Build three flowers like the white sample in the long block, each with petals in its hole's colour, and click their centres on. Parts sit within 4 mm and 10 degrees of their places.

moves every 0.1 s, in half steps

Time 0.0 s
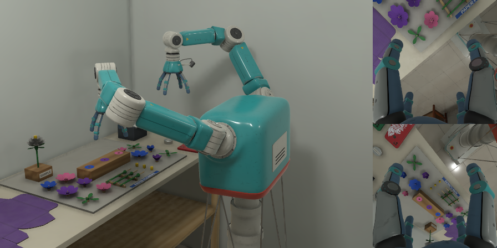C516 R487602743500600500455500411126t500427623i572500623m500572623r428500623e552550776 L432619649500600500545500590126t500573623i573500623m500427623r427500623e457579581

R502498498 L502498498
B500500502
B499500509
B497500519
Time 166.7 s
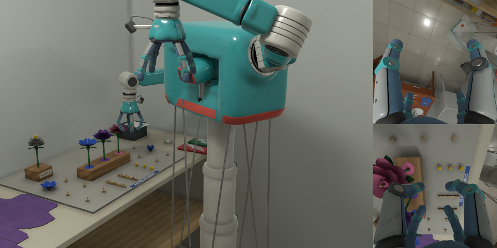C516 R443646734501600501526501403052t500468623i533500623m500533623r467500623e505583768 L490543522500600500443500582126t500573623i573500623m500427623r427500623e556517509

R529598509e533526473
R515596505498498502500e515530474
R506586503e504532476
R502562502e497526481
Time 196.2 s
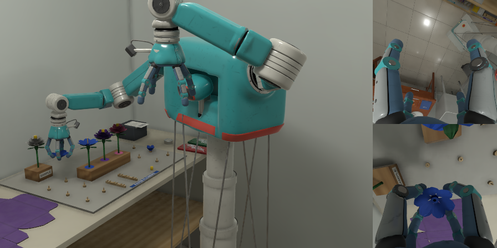C516 R379653684500600500512500401043t500472623i528500623m500528623r472500623e432604731 L490556522500600501443500582126t500573623i573500623m500427623r427500623e554535508

R548420543500488500500
R549422543498488500500e519464566
R551426545498488500500e515436578
R552440550500488500500e519424580
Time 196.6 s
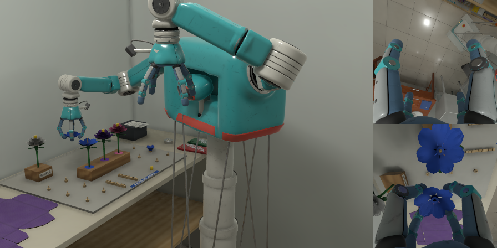C516 R389637694499600500521500402043t500472623i528500623m500528623r472500623e436595747 L490556522500600501443500582126t500573623i573500623m500427623r427500623e554535508

R554460550500488498500
R548476543500490498500
R533488530500494500500
R517496517
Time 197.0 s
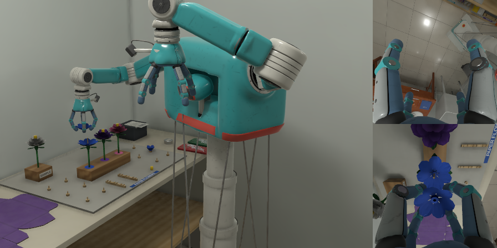C516 R398633702499600500526500404043t500472623i528500623m500528623r472500623e443586759 L490556522500600501443500582126t500573623i573500623m500427623r427500623e554535508

hold
hold
hold
R502498500
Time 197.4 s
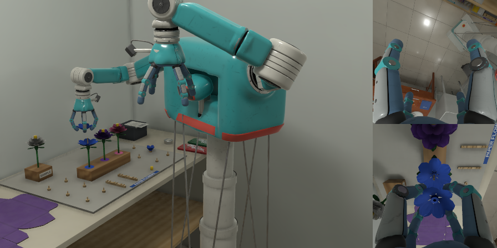C516 R399633703500600500526500404043t500472623i528500623m500528623r472500623e444586760 L490556522500600500443500582126t500573623i573500623m500427623r427500623e554535508

R503504505
R506514511
R507526517
R509534520
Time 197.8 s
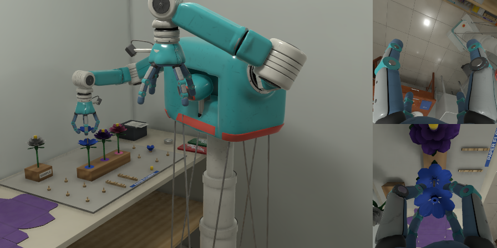C516 R400638705500600499526499404043t500472623i528500623m500528623r472500623e446587761 L490556522500600500443500582126t500573623i573500623m500427623r427500623e554535508

R507534517
R505528509
R502520502
R500516500
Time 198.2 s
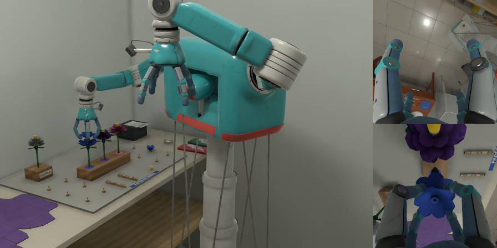C516 R400644707500600499526499404043t500472623i528500623m500528623r472500623e449589762 L490556522500600500443500582126t500573623i573500623m500427623r427500623e554535508

R502510500
hold
hold
hold
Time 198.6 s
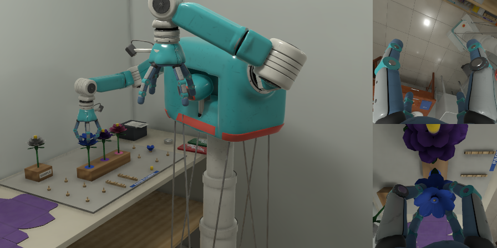C516 R401645707500600499526499404043t500472623i528500623m500528623r472500623e449589761 L490556522500600500443500582126t500573623i573500623m500427623r427500623e554535508

R500502502
R500506502
hold
hold
hold
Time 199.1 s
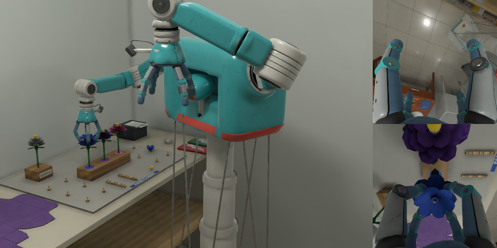C516 R400646707500600499526499404043t500472623i528500623m500528623r472500623e449590761 L490556522500600500443500582126t500573623i573500623m500427623r427500623e554535508

Rt500492500i509500500m500508500r492500500
Rt500485500i515500500m500514500r486500500
Rr487500500
hold
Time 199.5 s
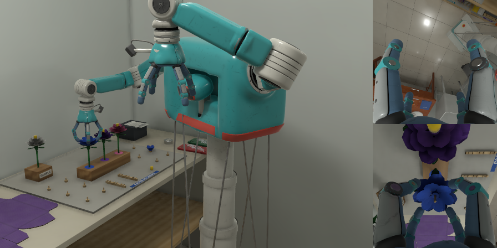C516 R400646707500600499526499404068t500459624i540500623m500540623r460500623e449590761 L490556522500600500443500582126t500573623i573500623m500427623r427500623e554535508

Rm500504500
hold
R502492500
R502480500
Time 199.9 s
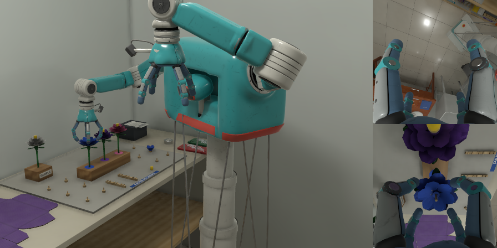C516 R401645707500600499526499404072t500457623i542500623m500542623r458500623e449590761 L490556522500600500443500582126t500573623i573500623m500427623r427500623e554535508

R502464500
R504444503
R515442519
R535452545e541472535
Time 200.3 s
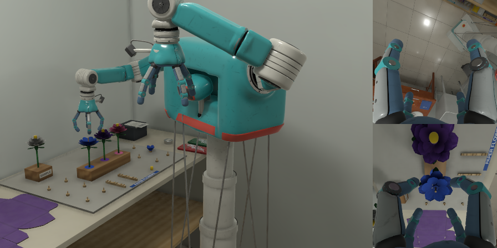C516 R403635710500600499526500404072t500457623i542500623m500542623r458500623e449584764 L490557522500600501443500582126t500573623i573500623m500427623r427500623e554535508

R553468568500498500500e569474546
R562486579e589482548
R563496582
R563498582
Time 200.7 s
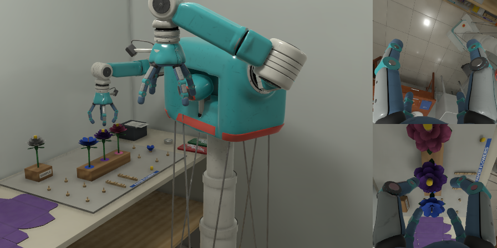C516 R416632727499600499527499404072t500457623i542500623m500542623r458500623e468580774 L490556522500600501443500582126t500573623i573500623m500427623r427500623e554535508

R563498582502500498500
R563498582
R561500581e606492510
R563504584e605514493
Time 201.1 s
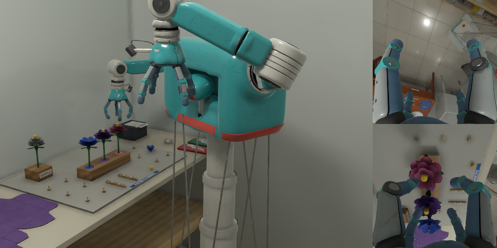C516 R429632745500600499527499404072t500457623i542500623m500542623r458500623e491578778 L490556522500600501443500582126t500573623i573500623m500427623r427500623e554535508

R563512584502500500500e603534479
R562524579e594540469
R558538575502500498500e579542463
R553550570e566548458
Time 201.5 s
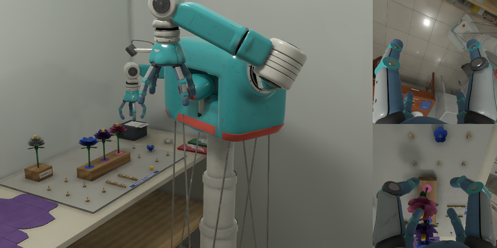C516 R442639762500600499527499404072t500457623i542500623m500542623r458500623e512586772 L490556522500600500443500582126t500573623i573500623m500427623r427500623e554535508

R548562565e554544458
R543570558e542546456
R542576554e532544457
R540578551e524532468
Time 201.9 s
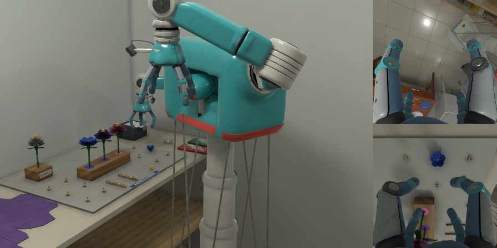C516 R451655774500600499527499404072t500457623i542500623m500542623r458500623e522596763 L490556522500600500443500582126t500573623i573500623m500427623r427500623e554535508

R539574547502500498500e516518478
R535568545
R528554535
R518534523
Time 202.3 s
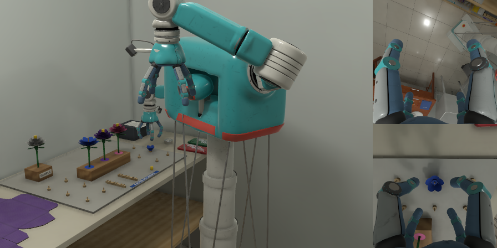C516 R458669783500600499527499404072t500457623i542500623m500542623r458500623e524599759 L490556522500600500443500582126t500573623i573500623m500427623r427500623e554535508

R510516514
hold
R500500500
hold
hold
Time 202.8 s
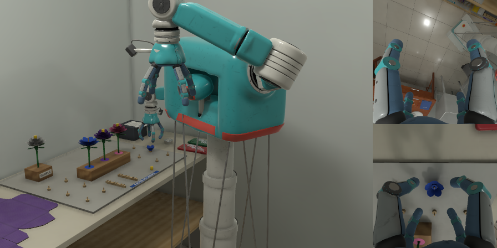C516 R459671784500600500527500404072t500457623i542500623m500542623r458500623e524599759 L490556522500600500443500582126t500573623i573500623m500427623r427500623e554535508

hold
R498506500t500505500i496500500m500496500r504500500
R496518497i495500500m500495500r505500500
R496534497t500505500i495500500r505500500
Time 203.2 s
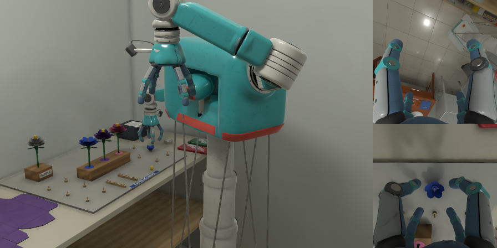C516 R458674783500600500527500404065t500461624i539500623m500539623r461500623e523600759 L490556522500600500443500582126t500573623i573500623m500427623r427500623e554535508

R497544495t500505500i495500500m500495500r505500500
R498544498t500503499
R500538500t500505499i494500499m500494499r506500499e488522488
R502530500t500502500i498500500m500498500r502500500
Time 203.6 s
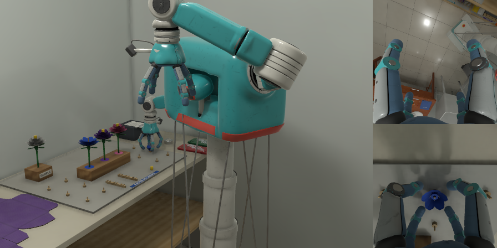C516 R458683783500600499527499404055t500466623i534500623m500534623r466500623e521604756 L490556522500600500443500582126t500573623i573500623m500427623r427500623e554535508

R500520500t500500501
R500508500t500499500
Rt500499500r499500500
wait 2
Rt500508500i492500500m500492500r508500500
